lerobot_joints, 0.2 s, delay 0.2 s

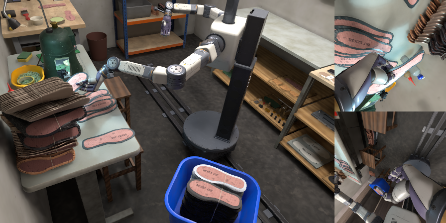R joints 81 47 -80 81 -43 80 -89, 534 -113 923, -42 91 2, 12 7 -99, 47, tips 15 16 124, 21 78 125, 4 77 126, -12 78 122, -28 80 109. L joints 64 83 -64 78 -133 49 41, 588 745 918, 82 57 1, 8 -13 99, 0, tips 16 -39 125, 22 -55 126, 4 -51 125, -13 -47 122, -28 -49 109. Torso joints 543. Base. Camera -267 1540 1706, 30 -70 -65, -89 -45 6
{"right_j1.pos": 81.3, "right_j2.pos": 47.5, "right_j3.pos": -80.2, "right_j4.pos": 81.4, "right_j5.pos": -43.2, "right_j6.pos": 79.9, "right_j7.pos": -89.3, "right_grip.pos": 49, "right_thumb_x.pos": 14.9, "right_thumb_y.pos": 15.8, "right_thumb_z.pos": 124.2, "right_index_x.pos": 20.5, "right_index_y.pos": 77.7, "right_index_z.pos": 125.3, "right_middle_x.pos": 4.3, "right_middle_y.pos": 77.4, "right_middle_z.pos": 125.5, "right_ring_x.pos": -12.3, "right_ring_y.pos": 78.2, "right_ring_z.pos": 121.8, "right_little_x.pos": -28.0, "right_little_y.pos": 80.4, "right_little_z.pos": 109.0, "left_j1.pos": 63.9, "left_j2.pos": 82.8, "left_j3.pos": -64.4, "left_j4.pos": 78.4, "left_j5.pos": -132.6, "left_j6.pos": 48.8, "left_j7.pos": 41.3, "left_grip.pos": 0, "left_thumb_x.pos": 15.7, "left_thumb_y.pos": -39.2, "left_thumb_z.pos": 124.6, "left_index_x.pos": 21.7, "left_index_y.pos": -54.5, "left_index_z.pos": 125.6, "left_middle_x.pos": 4.1, "left_middle_y.pos": -50.7, "left_middle_z.pos": 125.2, "left_ring_x.pos": -12.7, "left_ring_y.pos": -47.4, "left_ring_z.pos": 121.9, "left_little_x.pos": -27.9, "left_little_y.pos": -48.9, "left_little_z.pos": 109.1, "t1.pos": 542.9, "forward.pos": 0.0, "left.pos": 0.0, "turn_left.pos": 0.0}

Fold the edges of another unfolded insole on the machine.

{"right_j1.pos": 81.3, "right_j2.pos": 47.3, "right_j3.pos": -80.2, "right_j4.pos": 81.2, "right_j5.pos": -43.2, "right_j6.pos": 80.0, "right_j7.pos": -89.3, "right_grip.pos": 49, "right_thumb_x.pos": 14.8, "right_thumb_y.pos": 15.9, "right_thumb_z.pos": 124.3, "right_index_x.pos": 20.5, "right_index_y.pos": 77.7, "right_index_z.pos": 125.4, "right_middle_x.pos": 4.3, "right_middle_y.pos": 77.6, "right_middle_z.pos": 125.8, "right_ring_x.pos": -12.3, "right_ring_y.pos": 77.4, "right_ring_z.pos": 121.6, "right_little_x.pos": -28.0, "right_little_y.pos": 80.6, "right_little_z.pos": 109.0, "left_j1.pos": 70.7, "left_j2.pos": 79.8, "left_j3.pos": -70.8, "left_j4.pos": 72.4, "left_j5.pos": -131.5, "left_j6.pos": 47.8, "left_j7.pos": 37.7, "left_grip.pos": 0, "left_thumb_x.pos": 13.8, "left_thumb_y.pos": -55.3, "left_thumb_z.pos": 118.6, "left_index_x.pos": 20.5, "left_index_y.pos": -45.6, "left_index_z.pos": 122.2, "left_middle_x.pos": 4.4, "left_middle_y.pos": -44.5, "left_middle_z.pos": 121.9, "left_ring_x.pos": -12.0, "left_ring_y.pos": -46.2, "left_ring_z.pos": 121.4, "left_little_x.pos": -27.9, "left_little_y.pos": -48.9, "left_little_z.pos": 109.1, "t1.pos": 542.9, "forward.pos": -0.1, "left.pos": 0.1, "turn_left.pos": 0.0}
